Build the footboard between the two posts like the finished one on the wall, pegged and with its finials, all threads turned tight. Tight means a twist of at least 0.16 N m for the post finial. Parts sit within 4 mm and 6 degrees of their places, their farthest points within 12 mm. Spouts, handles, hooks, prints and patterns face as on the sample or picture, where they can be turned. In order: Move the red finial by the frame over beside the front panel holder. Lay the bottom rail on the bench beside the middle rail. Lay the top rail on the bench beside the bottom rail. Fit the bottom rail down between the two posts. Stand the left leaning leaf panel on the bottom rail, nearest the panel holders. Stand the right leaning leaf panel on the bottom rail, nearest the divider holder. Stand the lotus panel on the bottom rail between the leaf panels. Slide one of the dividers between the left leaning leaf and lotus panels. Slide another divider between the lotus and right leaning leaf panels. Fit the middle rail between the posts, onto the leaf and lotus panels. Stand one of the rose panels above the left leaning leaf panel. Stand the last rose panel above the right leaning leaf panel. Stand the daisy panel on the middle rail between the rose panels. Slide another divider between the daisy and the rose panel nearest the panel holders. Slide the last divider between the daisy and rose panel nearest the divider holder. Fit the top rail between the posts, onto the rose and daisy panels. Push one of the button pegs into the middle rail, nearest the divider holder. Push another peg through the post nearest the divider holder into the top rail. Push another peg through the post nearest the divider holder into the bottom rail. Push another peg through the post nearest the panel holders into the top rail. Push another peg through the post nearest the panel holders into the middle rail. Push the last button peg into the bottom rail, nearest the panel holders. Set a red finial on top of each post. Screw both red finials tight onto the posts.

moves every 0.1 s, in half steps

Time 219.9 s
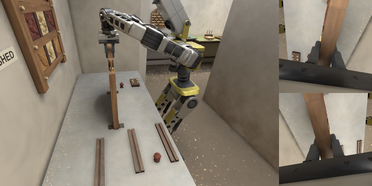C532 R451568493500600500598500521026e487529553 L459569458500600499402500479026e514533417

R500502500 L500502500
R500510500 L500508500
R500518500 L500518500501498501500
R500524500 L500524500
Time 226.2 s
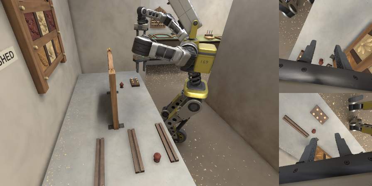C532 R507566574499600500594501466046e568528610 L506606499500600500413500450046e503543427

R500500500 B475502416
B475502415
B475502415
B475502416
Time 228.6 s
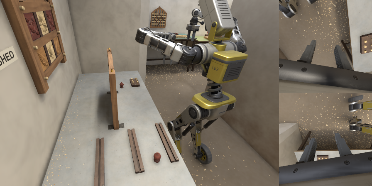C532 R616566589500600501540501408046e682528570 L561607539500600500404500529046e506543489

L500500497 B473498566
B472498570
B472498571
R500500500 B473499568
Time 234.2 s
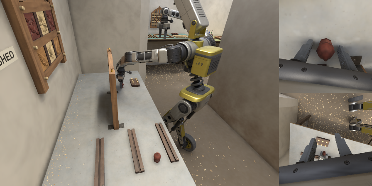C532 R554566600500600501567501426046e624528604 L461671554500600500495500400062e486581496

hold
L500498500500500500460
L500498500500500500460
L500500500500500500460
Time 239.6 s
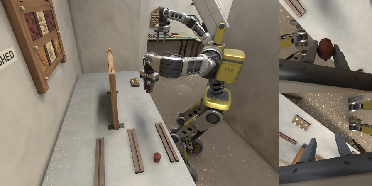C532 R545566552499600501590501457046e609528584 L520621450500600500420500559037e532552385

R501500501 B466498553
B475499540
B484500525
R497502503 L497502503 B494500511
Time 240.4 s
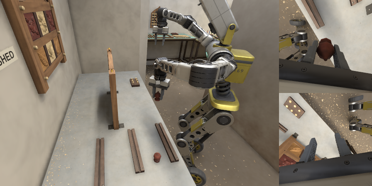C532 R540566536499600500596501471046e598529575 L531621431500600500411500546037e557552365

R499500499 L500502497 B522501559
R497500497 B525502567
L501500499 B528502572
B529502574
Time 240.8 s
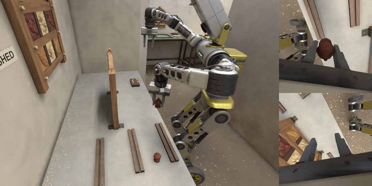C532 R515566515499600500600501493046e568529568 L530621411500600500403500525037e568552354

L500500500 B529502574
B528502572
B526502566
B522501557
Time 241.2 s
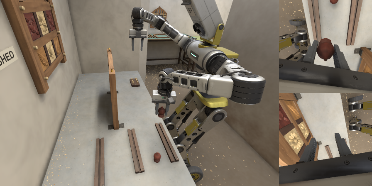C532 R496567491499600500599501514046e536529553 L532621393500600500400500505037e583552345

B517501546
R503498503 B512500533
B507500519
L499500501
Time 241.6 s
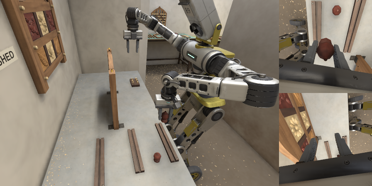C532 R490566481499600500597501522046e522528544 L535621385500600500400500496037e590552341

R500500503 L497498503
hold
L500500500
hold
hold
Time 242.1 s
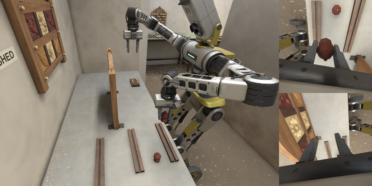C532 R491566481499600500598501522046e522529544 L535621386500600500400500496037e590552341

hold
R499514513500492500486
R499530528499480499500
R495552550496468499500
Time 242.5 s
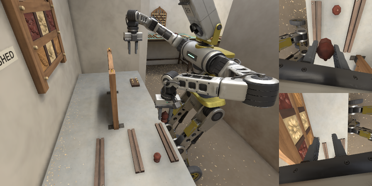C532 R490571485500600499595501532032e522531547 L535621386500600500400500496037e590552341

R495568565496460499500
R495580577496454499500
R494586581496452499500e524552572
R494590584497454500500
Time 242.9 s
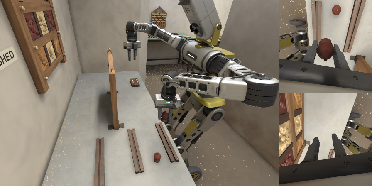C532 R489588502501600496579501561032e525542563 L535621386500600500400500496037e590552341

R496590585499456501500
R497590584499458501500
R497590584499460501500
R497590584499464501500
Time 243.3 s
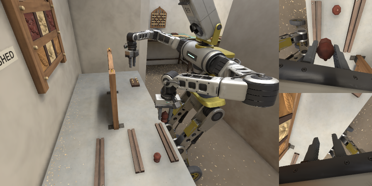C532 R488605518501600495560503580032e534554576 L535621386500600500400500496037e590552341

R499590582501468501500
R499590582501472501500e541524535
R499590582501474501500
R499590582503474503500
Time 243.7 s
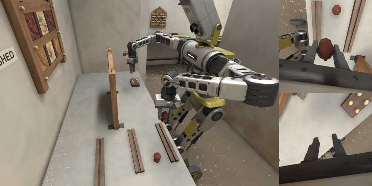C532 R488625535502600496541503591032e542560583 L535621386500600500400500496037e590552341

R500592584503476503500
R501592582503478503500
R500592581503478503500
R500586575503478503500
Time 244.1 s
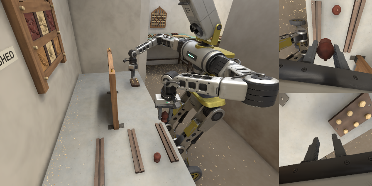C532 R488648555501600498523501597032e547566587 L535621386500600500400500496037e590552341

R501576568504480501500
R501556552504486501500
R499536534501492501500
R499516516
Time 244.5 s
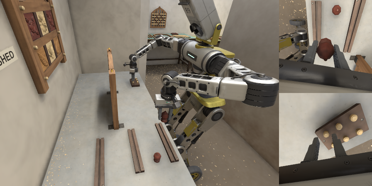C532 R488658565500600500514500599032e547568587 L535621386500600500400500496037e590552341

hold
R499500499
hold
R500502500
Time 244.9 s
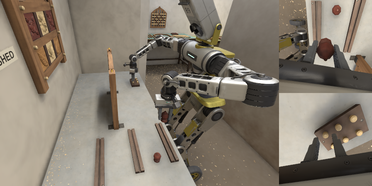C532 R488659565500600500514500599032e547569587 L535621386500600500400500496037e590552341

R500514500
R501528499500498500500
R501534499
R500532500
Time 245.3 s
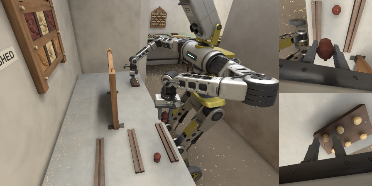C532 R488664565500600500513500599032e546570586 L535621386500600500400500496037e590552341

R500520500
hold
hold
R501500501500500500468
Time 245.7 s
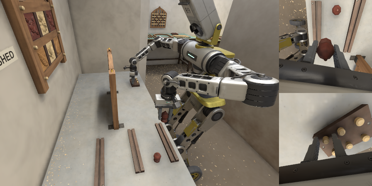C532 R488666565500600500513500599026e545571585 L535621386500600500400500496037e590552341

hold
hold
hold
hold
hold
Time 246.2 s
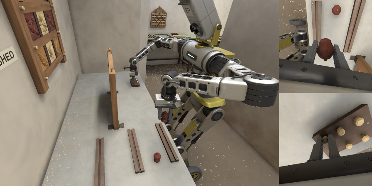C532 R488666565500600500513500599014e545571585 L535621386500600500400500496037e590552341

R500482500e504488504
R499466499e512482508
R497460497500500503500
R497466494502500504500
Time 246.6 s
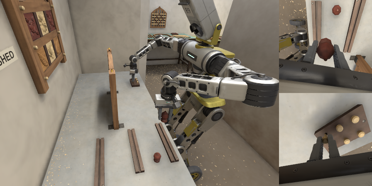C532 R488659565499600500513500599014e547569586 L535621386500600500400500496037e590552341

R488470486505500515500
R476470473507500531500
R467462459511498545500
R458452448514498556500
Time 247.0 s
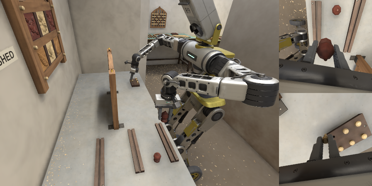C532 R483652558474596507512496599014e551567589 L535621386500600500400500496037e590552341

R453446441513496563500
R452444440512494565500
R450442442506490565500
R449442443500484565500
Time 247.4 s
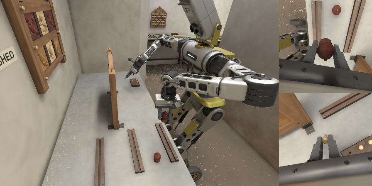C532 R472640545432573510509495599014e552568589 L535621386500600500400500496037e590552341

R452446446496480564500
R453448447493476561500
R455452451490474561500
R457454455490474561500e481518488
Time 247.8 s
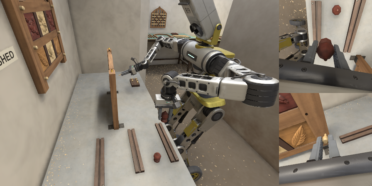C532 R463629535407536493493501600015e551571588 L535621386500600500400500496037e590552341

R462458458492476557500e471518482
R468460463494480551500e474524482
R479470473496486540500e479524484
R486480482497492527500e481516485
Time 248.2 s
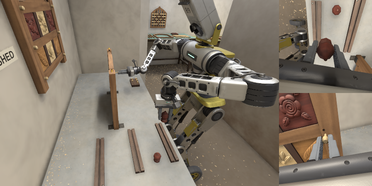C532 R457622528402504480480500598015e546576585 L535621386500600500400500496037e590552341

R492488490
R498496496499498504500
hold
hold
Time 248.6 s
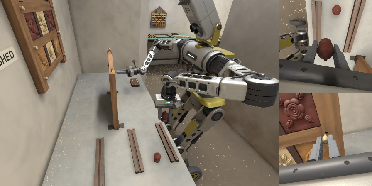C532 R456621527402500478478500598015e544577584 L535621386500600500400500496037e590552341

R493500502501502499500
R486500504
R483500501
R486500498501500499500
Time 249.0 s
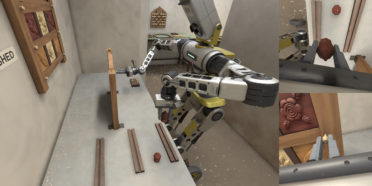C532 R454622527402500479479500598015e543577583 L535621386500600500400500496037e590552341

R486498495
R484498497
R486498498
R487500499500500500510
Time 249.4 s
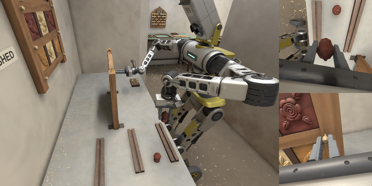C532 R453621527402501479479499598015e543577583 L535621386500600500400500497037e590552341

R490500499
R496500499
R513500504
R524500506
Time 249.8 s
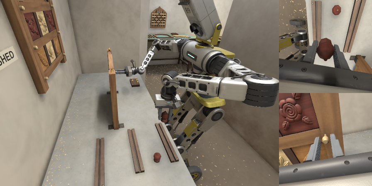C532 R454621527402501479479499598025e543577583 L535621386500600500400500496037e590552341

R527502506
R524502506
R514500505
hold
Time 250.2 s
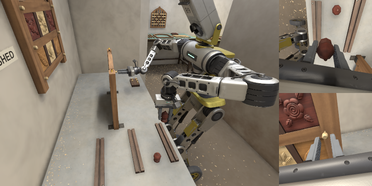C532 R458621528402501479479499598025e546576585 L535621386500600500400500496037e590552341

hold
R499500499500500500476
hold
R500500500
hold
R500500500
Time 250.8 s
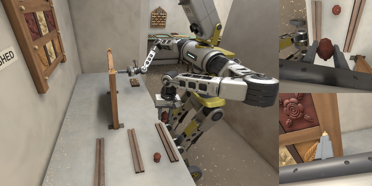C532 R458621528402501479479499598000e546576585 L535621386500600500400500496037e590552341

R491500498
R484498497
R480498495
R481498497
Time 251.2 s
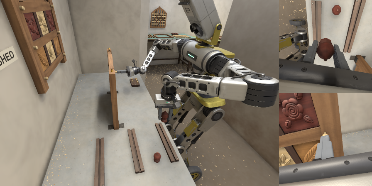C532 R456621527402501479479499598000e544576584 L535621386500600500400500496037e590552341

R477498495
R473498494
R473498494
R473498494
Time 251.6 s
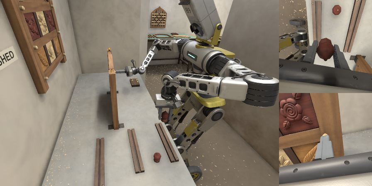C532 R453621527402501479479499598000e543577583 L535621386500600500400500496037e590552341

hold
hold
hold
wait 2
R480500495
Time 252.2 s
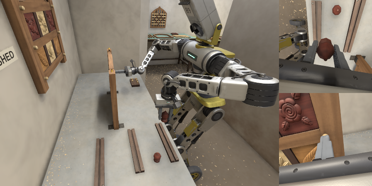C532 R452621527402501479479499598000e542577582 L535621386500600500400500496037e590552341

R476500494
R477500495
hold
hold
R501500501
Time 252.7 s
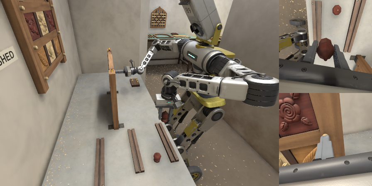C532 R451621526402501479479499598000e542577582 L535621386500600500400500496037e590552341

R520500505499500499532
R539502508
R546504515500502497500
R538514521502506489500
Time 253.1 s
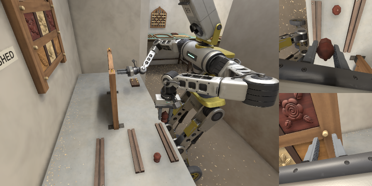C532 R457622528402502479479500598032e546576585 L535621386500600500400500496037e590552341

R528524531503510476500
R532536548505518462500
R541546562507524450500
R549554568510528444500
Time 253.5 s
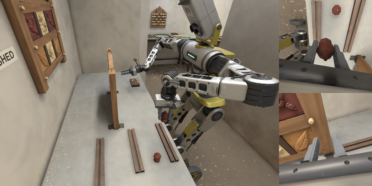C532 R465629538404528492492500600032e553572589 L535621386500600500400500496037e590552341

R550558572510530441500
R549560574507530439500
R546560574504524436500
R542558573498518434500
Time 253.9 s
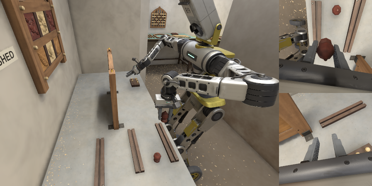C532 R475641554426566512511494599032e559569592 L535621386500600500400500496037e590552341

R539556567494512432500
R533552559488506433500
R528546552485502436500
R527542548484502440500e463498488
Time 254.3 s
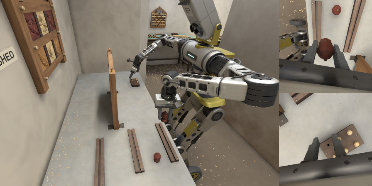C532 R482652567466594510514494599032e557568591 L535621386500600500400500496037e590552341

R525536544483500444500
R517526535488500457500
R514520521491500471500
R508510510496500486500
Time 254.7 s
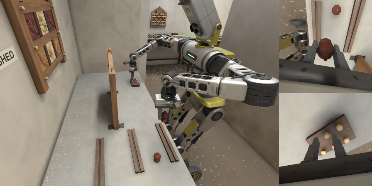C532 R486658575498600501513499599032e549569588 L535621386500600500400500496037e590552341

R502502504498500496500
hold
hold
R501516499
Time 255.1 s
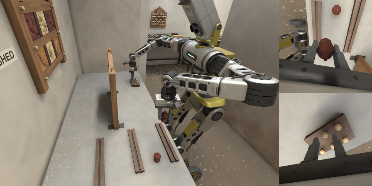C532 R486659575500600500513500599032e548569587 L535621386500600500400500496037e590552341

R501530499
R501536501
R500530500
R500518500
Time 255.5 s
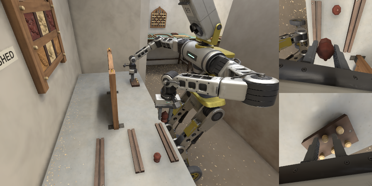C532 R486665575500600500513500599032e546571586 L535621386500600500400500496037e590552341

hold
hold
R501500499500500500468
hold
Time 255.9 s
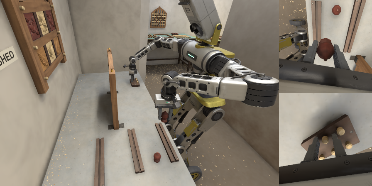C532 R486666575500600500513500599023e546571586 L535621386500600500400500496037e590552341

R500500500
hold
hold
hold
R500484500
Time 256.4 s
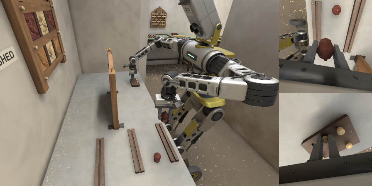C532 R486666575500600500513500599014e546571586 L535621386500600500400500496037e590552341

R500466500
R499460499501500501500
R494462495500500506500
R485460481501498517500
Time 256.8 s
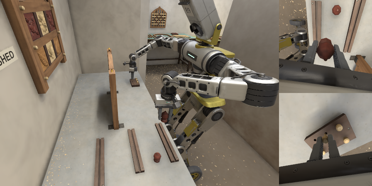C532 R486658574498600501513500599014e549569588 L535621386500600500400500496037e590552341

R473454467503498530500
R461440451505498545500
R452424440506498556500
R447412433505496563500
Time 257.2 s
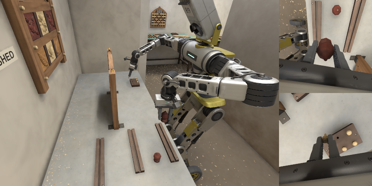C532 R478646565468595504512500599014e557567591 L535621386500600500400500496037e590552341

R447406430503492565500
R450400430499488564500
R456398433498486562500
R460394434498484562500
